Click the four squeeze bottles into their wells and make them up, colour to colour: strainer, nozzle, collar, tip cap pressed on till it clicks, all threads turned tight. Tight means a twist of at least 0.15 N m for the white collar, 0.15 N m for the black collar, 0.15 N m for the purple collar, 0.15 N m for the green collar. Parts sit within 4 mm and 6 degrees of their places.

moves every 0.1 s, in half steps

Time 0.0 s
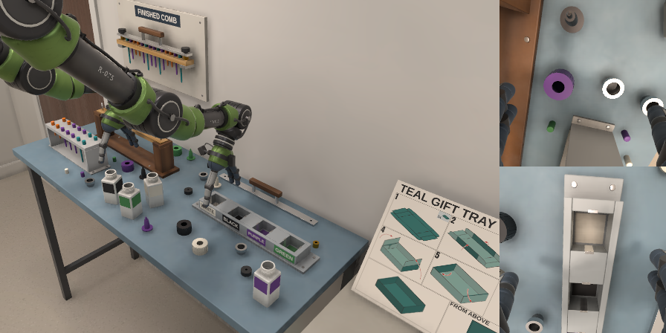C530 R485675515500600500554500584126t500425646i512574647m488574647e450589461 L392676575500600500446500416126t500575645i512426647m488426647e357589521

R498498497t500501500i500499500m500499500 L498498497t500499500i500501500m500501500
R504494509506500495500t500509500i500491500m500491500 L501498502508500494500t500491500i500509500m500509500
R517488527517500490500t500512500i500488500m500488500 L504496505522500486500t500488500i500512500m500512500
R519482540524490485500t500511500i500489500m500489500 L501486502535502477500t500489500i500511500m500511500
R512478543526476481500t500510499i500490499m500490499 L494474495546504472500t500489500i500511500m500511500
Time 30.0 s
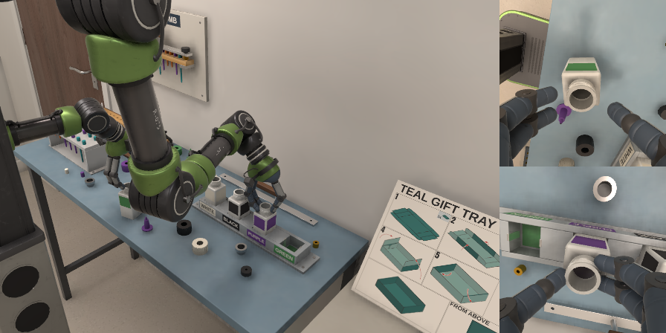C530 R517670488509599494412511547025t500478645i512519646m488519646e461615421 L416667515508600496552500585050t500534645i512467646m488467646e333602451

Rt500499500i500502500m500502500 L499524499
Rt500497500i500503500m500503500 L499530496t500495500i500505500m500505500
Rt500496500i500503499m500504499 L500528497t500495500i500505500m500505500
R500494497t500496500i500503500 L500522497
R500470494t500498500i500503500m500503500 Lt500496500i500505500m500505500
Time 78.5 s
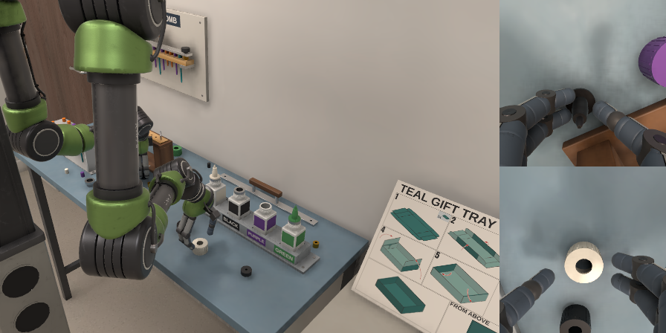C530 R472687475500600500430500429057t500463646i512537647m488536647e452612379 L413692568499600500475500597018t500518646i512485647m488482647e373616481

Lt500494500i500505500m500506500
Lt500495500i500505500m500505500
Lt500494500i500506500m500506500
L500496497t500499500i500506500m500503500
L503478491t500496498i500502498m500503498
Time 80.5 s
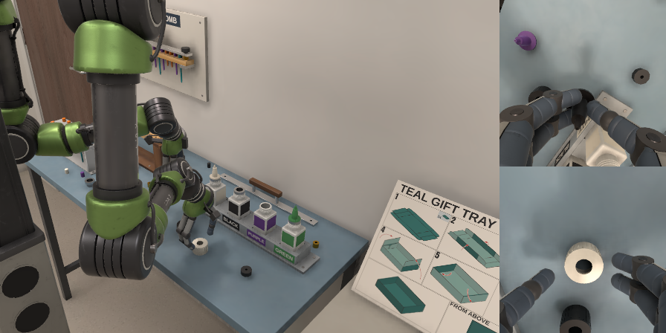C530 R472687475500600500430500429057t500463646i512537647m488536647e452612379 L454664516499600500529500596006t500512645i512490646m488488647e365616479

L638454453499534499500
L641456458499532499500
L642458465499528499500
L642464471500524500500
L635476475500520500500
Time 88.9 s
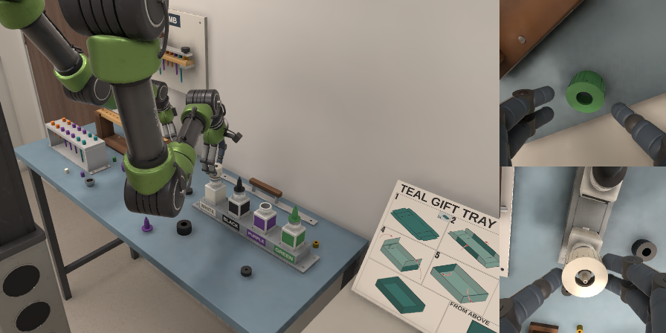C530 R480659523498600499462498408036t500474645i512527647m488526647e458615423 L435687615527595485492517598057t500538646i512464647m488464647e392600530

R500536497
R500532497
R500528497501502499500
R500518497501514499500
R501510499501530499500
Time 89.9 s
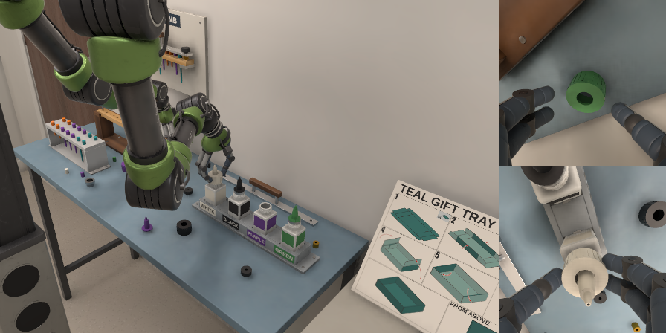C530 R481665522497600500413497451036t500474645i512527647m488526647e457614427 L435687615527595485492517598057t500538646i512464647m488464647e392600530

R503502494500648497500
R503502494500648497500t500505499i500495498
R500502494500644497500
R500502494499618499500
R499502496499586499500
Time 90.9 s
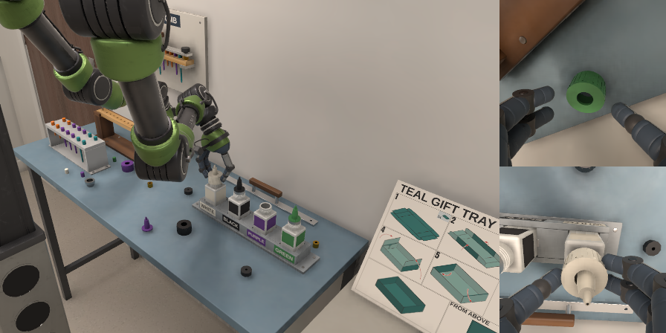C530 R481665522500600502416499553036t500474645i512527646m488526647e458608444 L435687615527595485492517598057t500538646i512464647m488464647e392600530

hold
Rt500503500i500498500m500497500 L501514499t500495500i500505500m500506500
Rt500499500i500499500m500499500 L503528497
Rt500498500i500502500m500502500 L503534497t500495500i500505500
Rt500497500i500503500m500503500 L501530496t500495500i500505500m500506500
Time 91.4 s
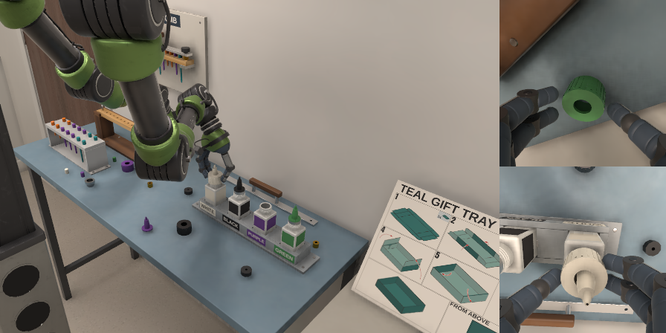C530 R481666522499600502416499554039t500472646i512528646m488527647e458608444 L435691615527595485492518598047t500533646i512468647m488469647e393599532

Rt500497500i500504500m500504500 L500518497t500495500i500505500m500506500
R500498494500498500500t500492500i500508500m500508500 Lt500495500i500505500m500506500
R494488489500492500500t500492500m500508500 Lt500495500i500506500m500506500
R486480480500484500500 L499494496t500499500i500506500m500502500
R475486468500470500500 L501472493t500499500i500501500m500502499
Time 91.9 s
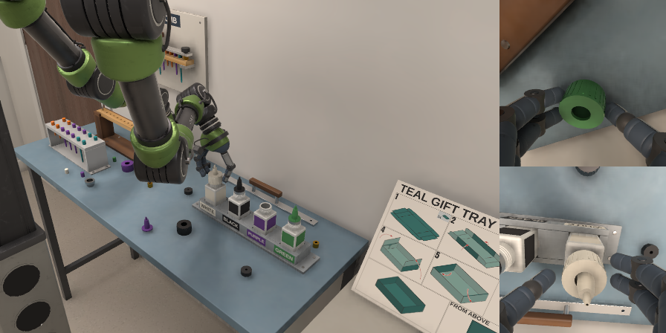C530 R480665521499600501414499551054t500464646i512535646m488535647e458609443 L436693615527595485492517598038t500529646i512474647m488474647e394598533

R467498457500458500500i500501501 L508444486t500495499i500502499m500504499
R461512448500442500500 L522420466500498500500t500492498i500503498m500505498
R458518445500432500500 L537408444
R458520445500426500500 L554412419500496500500i500504499m500506499
R461522448500424500500 L568422399500496500500
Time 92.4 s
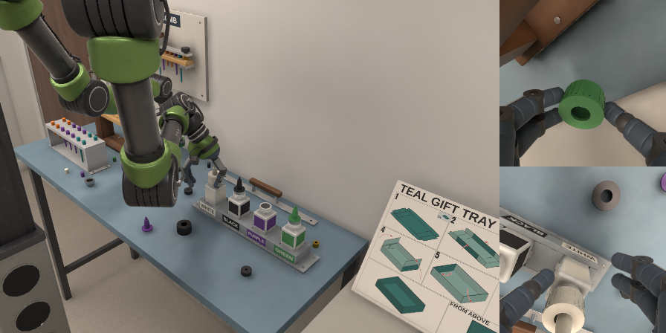C530 R472667511499600501401499510057t500463646i512536647m488536647e455614428 L441678606527595486491517598037t500528645i512474646m488474647e392605522

R461522451500422500500 L576436387
R464524454500422500500 L582448381499496499500
R463526455501422499500 L583458377499496499500
R465528455501422499500 L584466376499494499500
R464534457501422499500 L586470374
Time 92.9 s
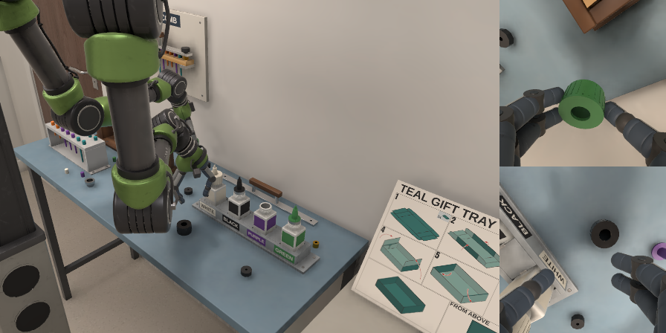C530 R465672503499600500409499458057t500463646i512536647m488536647e454616411 L458669583528595487487517598036t500528645i512474646m488474647e392611506

R467540457500422500500 L586472374499494501500
R468552461500424500500 L586472374
R473560465500426500500 L584472376499494499500
R480564475503440500500 L584472376499494499500
R488560483503456500500 L584472376499494499500
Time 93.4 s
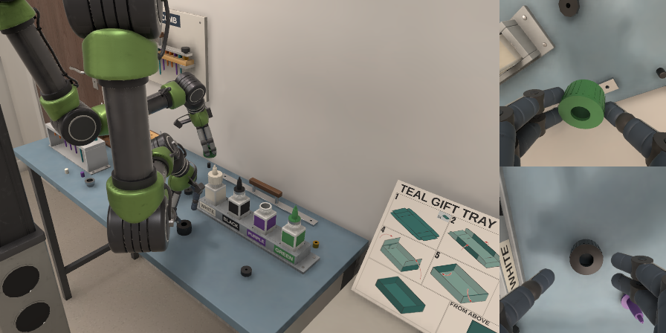C530 R459683496500600499440499420057t500463646i512536647m488536647e455616398 L475664559528595488483517597036t500528645i512474646m488474647e393613497

R494542492 L584472376500494500500
L584472376500494500500
R499508499500496500500 L584474376
L584474376499494499500
L583474374
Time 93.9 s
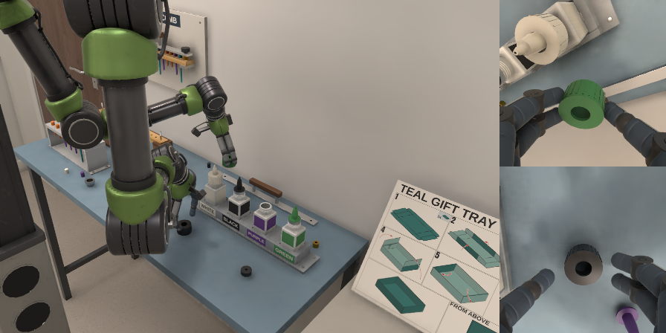C530 R459687496500600500446500416057t500463646i512536647m488536647e455616396 L492659535528595489479517596036t500528645i512474646m488474647e399612492

L583472374499494499500
L584470376
L584472376500494500500
L584472376499494501500
L584472376
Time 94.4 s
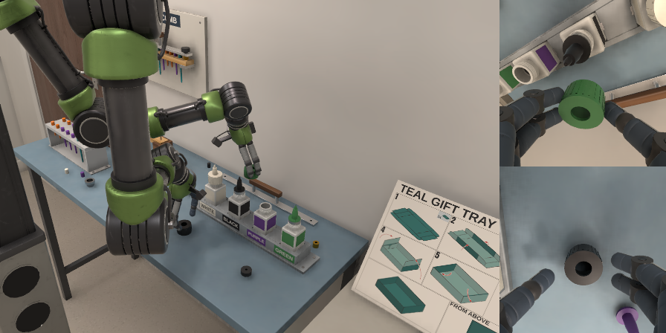C530 R459687496500600500446500416057t500463646i512536647m488536647e455616396 L509653510529595490476517595036t500528645i512474646m488474647e411608487

L583472377499496499500
L582472376499496499500
L582472376499496499500
L582472376500496500500
L580474380
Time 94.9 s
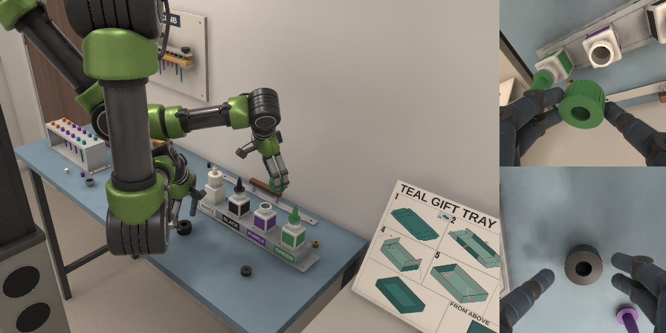C530 R459687496500600500446500416057t500463646i512536647m488536647e455616396 L526648486529595491473517595036t500528645i512474646m488474647e426600479

L575478389500498500500
L557494413499498499500
L536508440
L517512469
L507508487
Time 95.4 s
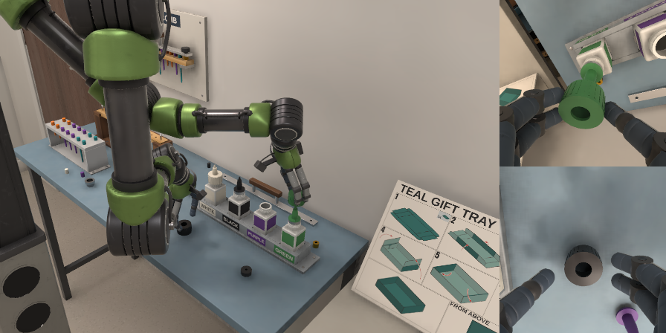C530 R459687495500600500446500416057t500463646i512536647m488536647e455616396 L535648472529595491472517594036t500528645i512474646m488474647e438590472

hold
hold
hold
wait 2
R497498500
R496498501 L494498503
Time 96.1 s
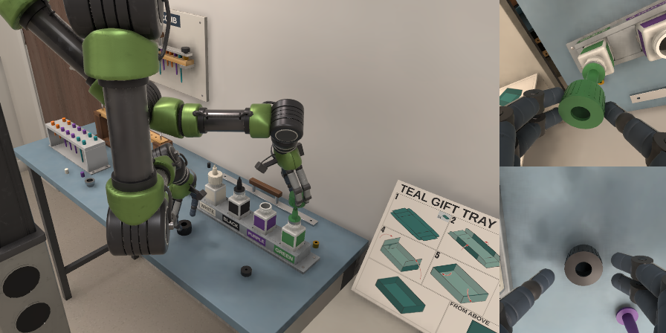C530 R459687495500600500446500416057t500463646i512536647m488536647e455616396 L536649472530595491472518594036t500528645i512474646m488474647e438590472

R494498503 L493498504
hold
hold
R497500500
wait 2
L496520499503500500500
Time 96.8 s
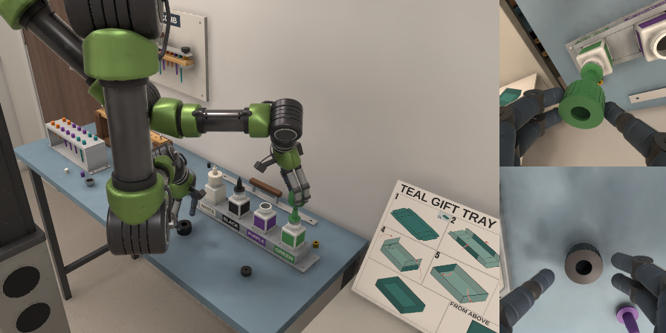C530 R459687496500600500446500416057t500463646i512536647m488536647e455616396 L535649472530595491472518594036t500528645i512474646m488474647e438590472

L496540499504500501500
L497552497
L497548497
L499540499
L497536500
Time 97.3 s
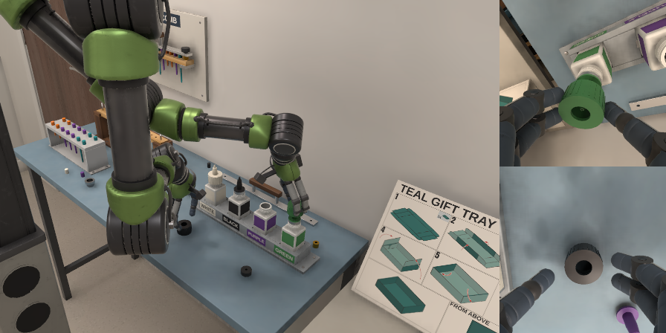C530 R459687496500600500446500416057t500463646i512536647m488536647e455616396 L535657472529595493472516595036t500528645i512474646m488474647e439589471

L496534501
L494536500
L496534499
L497528500501502499500
L497518500501512499500
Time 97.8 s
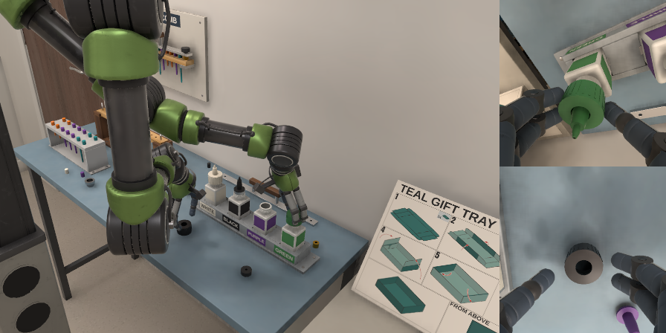C530 R459687496500600500446500416057t500463646i512536647m488536647e455616396 L535664472529595493472516595036t500528645i512474646m488474647e441587471

L499510501501528499500
L497504503500554500500
L499502504500580500500
L499502504500604500500
L501502504500622500500
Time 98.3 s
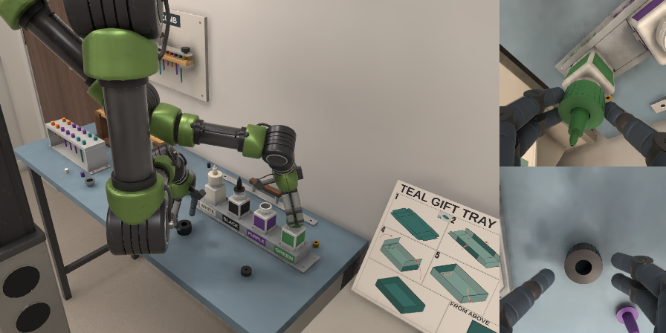C530 R459687496500600500446500416057t500463646i512536647m488536647e455616396 L536666472524595483508516598036t500528645i512474646m488474647e436592474

L501502504500634500500
L503502503500640497500
L501502501500638497500
L503502500499634496500
L500502500500610497500
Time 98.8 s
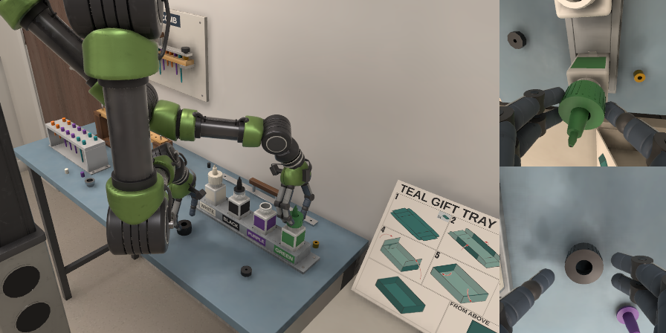C530 R459687496500600500446500416057t500463646i512536647m488536647e455616396 L536666472500595470583517554036t500528645i512474646m488475647e436592480

L499502499500580497500
L496502499500548497500
L496502499
hold
hold
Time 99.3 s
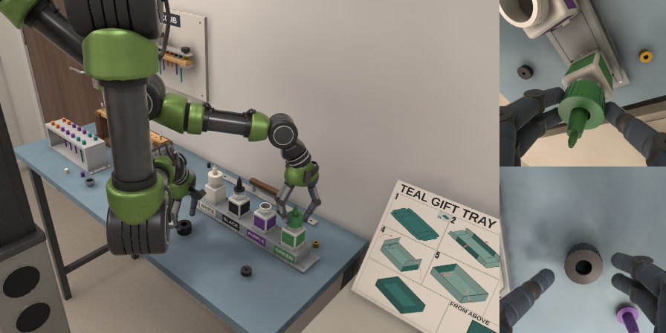C530 R459687496500600500446500416057t500463646i512536647m488536647e455616396 L536666472491595471597516521036t500528645i512474646m488475647e440588482

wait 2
Lt500497499i500502500m500503499
L496502499500498500500t500499500i500501500m500501500
Lt500501500i500499500m500499500
Lt500503500i500497500m500497500
Lt500504500i500496500m500496500
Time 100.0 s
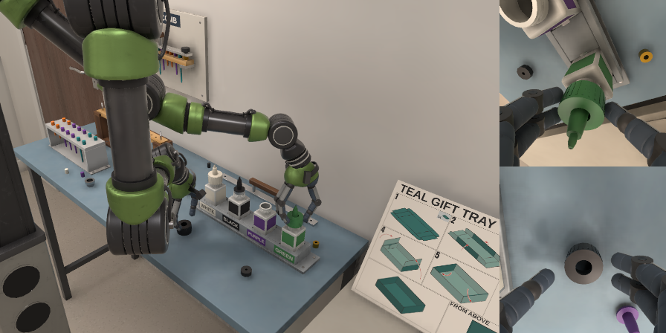C530 R459687496500600500446500416057t500463646i512536647m488536647e455616396 L536666472491595471597515521040t500530645i512472647m488473647e440588482

L496496499t500507500i500493500m500492500
L494470500500498500500i500495500
L492440503501496499500t500503500
L482406510503490500500m500498499
L469384517504486499500i500499500
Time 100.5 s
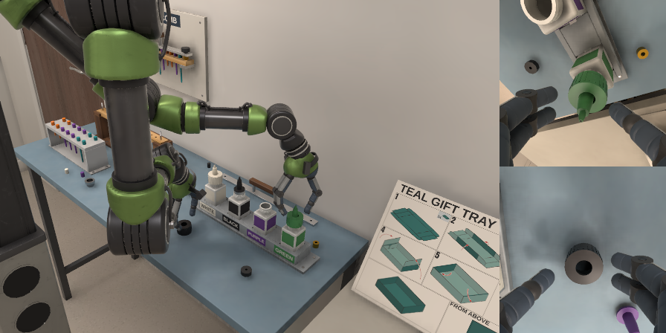C530 R459687496500600500446500416057t500463646i512536647m488536647e455616396 L535657473492596472596515524052t500535645i512467647m488466647e437591482

L452382526506482500500
L437394536507480498500
L421414546506478500500
L410430555507476501500
L396446564507472501500
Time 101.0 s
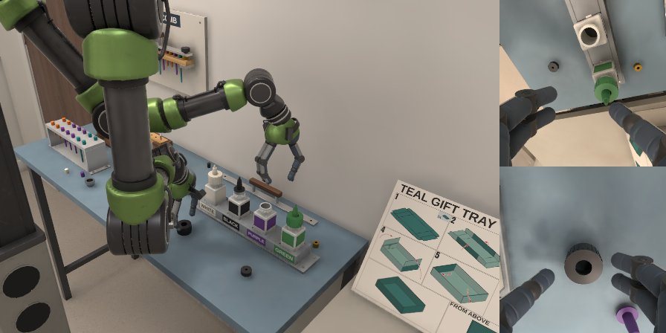C530 R459687496500600500446500416057t500463646i512536647m488536647e455616396 L522638481497597475592513538052t500535645i512466647m488466646e425601483

L387460571510470501500
L377474575511468500500
L374484578511466500500
L371496578511466503500
L372504580511466503500
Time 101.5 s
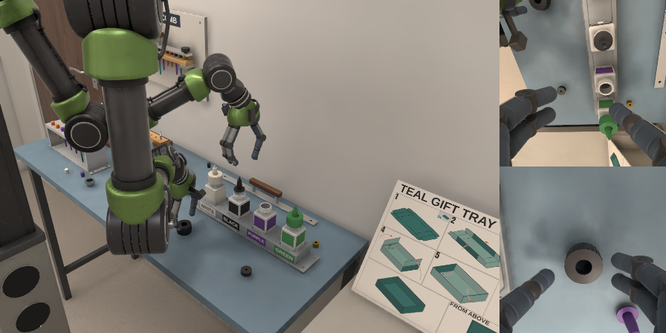C530 R459687496500600500446500416057t500463646i512536647m488536647e455616396 L499634496503598482581509558052t500535645i512466647m488466646e406610485

L374512578511464505500
L375516577513464504500
L375518577511464505500
L375520577511464505500
L375520577511466505500
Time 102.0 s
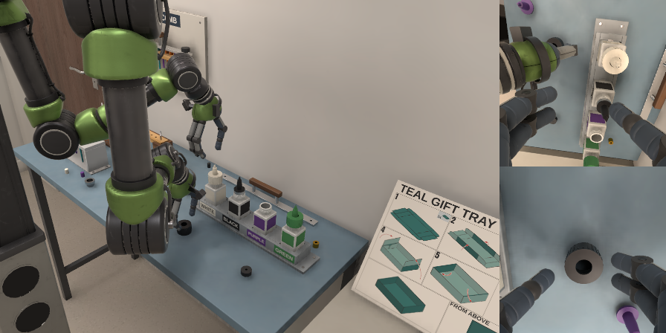C530 R459687496500600500446500416057t500463646i512536647m488536647e455616396 L475637511504599490564506577052t500535645i512466647m488466646e387615484

L377522575510466504500
L377520575510468504500
L378520577510470504500
L377520575509472506500
L378522574509474506500
